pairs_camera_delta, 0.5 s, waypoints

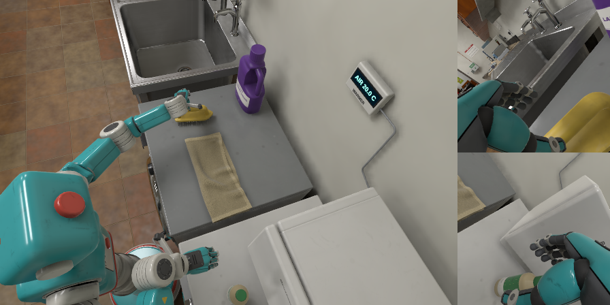R -68 254 614, 0 46 89, 94 -30 16, 50, tips 10 1 82, 14 61 83, 3 61 82, -8 61 80, -18 62 71. L -155 -197 982, 10 21 97, 10 97 -22, 50, tips 10 -1 82, 14 -61 83, 2 -61 82, -9 -61 80, -18 -60 72. Camera 906, 8 -48 -87

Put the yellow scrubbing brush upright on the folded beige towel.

R: position x=+0 y=+0 z=+0 grip=+1 thumb thumb_x=+0 thumb_y=+0 thumb_z=-1 index index_x=+0 index_y=+1 index_z=-1 middle middle_x=+0 middle_y=+0 middle_z=+0 little little_x=+0 little_y=+0 little_z=+0 | L: position x=+5 y=+20 z=+65 rotation rx=+0.1 ry=+0.0 rz=+0.1 grip=+1 thumb thumb_x=+0 thumb_y=+0 thumb_z=+0 index index_x=+0 index_y=+0 index_z=+0 middle middle_x=+0 middle_y=+1 middle_z=+0 ring ring_x=+0 ring_y=+0 ring_z=+0 little little_x=-1 little_y=-3 little_z=-1
